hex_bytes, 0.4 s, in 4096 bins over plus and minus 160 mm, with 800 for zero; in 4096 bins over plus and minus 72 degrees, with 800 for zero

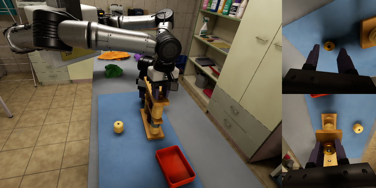R 86 321 458, 0 100 0, -94 0 -34, 29. L 44 493 697, 0 100 0, -33 -1 -94, 45. Camera 553, 3 58 81, 100 -5 0

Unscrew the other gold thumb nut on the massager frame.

8008008007FF7FC2AAFFF80080080080080080085B
